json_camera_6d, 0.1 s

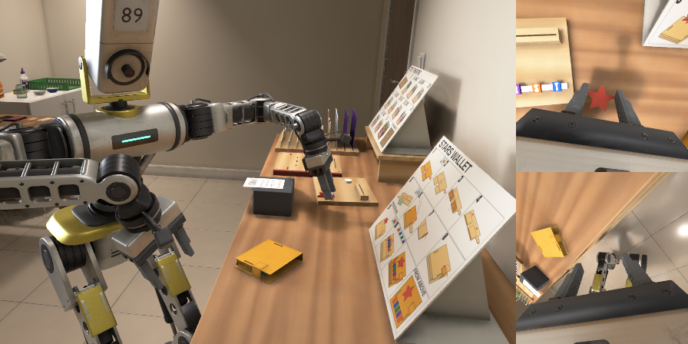R -155 169 764, 26 76 60, -59 62 -52, 70. L 202 55 1195, 32 92 21, -33 31 -89, 48. Base. Camera 505, 1 -95 -32
{"right": {"position": [-0.155, 0.169, 0.764], "rotation": [0.764, 0.218, -0.608, -0.591, 0.616, -0.521], "gripper": 0.070}, "left": {"position": [0.202, 0.055, 1.195], "rotation": [0.889, -0.220, -0.403, -0.327, 0.312, -0.892], "gripper": 0.048}, "base": [0.000, 0.000, 0.000]}

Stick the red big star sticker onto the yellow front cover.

{"right": {"position": [-0.155, 0.168, 0.764], "rotation": [0.764, 0.218, -0.608, -0.590, 0.616, -0.521], "gripper": 0.070}, "left": {"position": [0.175, 0.073, 1.143], "rotation": [0.868, -0.195, -0.456, -0.392, 0.293, -0.872], "gripper": 0.035}, "base": [0.000, 0.000, 0.000]}
